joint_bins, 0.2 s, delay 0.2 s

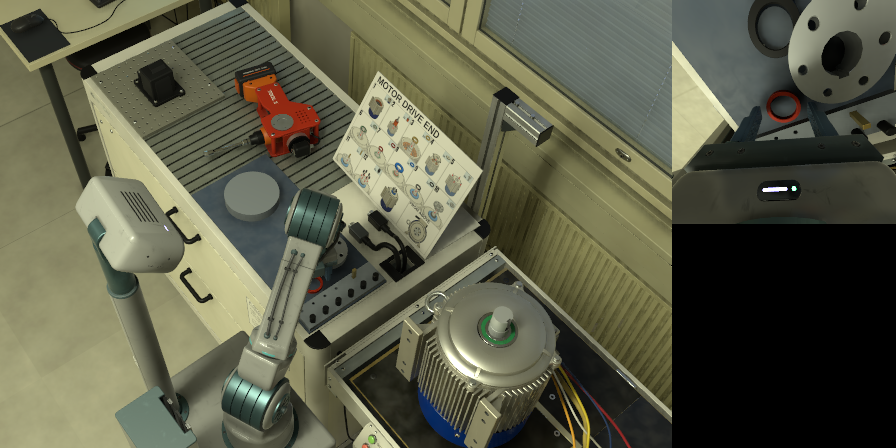R joints -22 36 18 120 -23 28 -14, 406 259 35, -1 0 -100, 95 -33 0, 66. Torso joints 597. Base. Camera -273 -620 1798, 38 45 -81, 78 -63 2

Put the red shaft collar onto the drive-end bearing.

128 128 128 128 128 128 128 152 128 128 128 128
